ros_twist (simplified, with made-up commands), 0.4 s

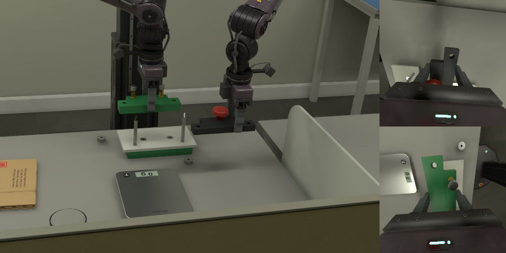R 398 -60 163, 0 0 -100, -100 0 0, 62. L 536 147 155, -1 0 -100, 100 0 -1, 59. Base. Camera 1964 -408 917, -85 26 -46, 26 96 7

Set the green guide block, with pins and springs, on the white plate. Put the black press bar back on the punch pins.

right_twist: {linear: {x: -0.003, y: 0.076, z: -0.028}, angular: {x: -0.01, y: 0.00, z: 0.00}}
right_gripper: {position: 0.052}
left_twist: {linear: {x: -0.001, y: 0.002, z: 0.000}, angular: {x: 0.00, y: 0.00, z: 0.00}}
left_gripper: {position: 0.049}
cmd_vel: {linear: {x: 0.000, y: 0.000}, angular: {z: 0.000}}
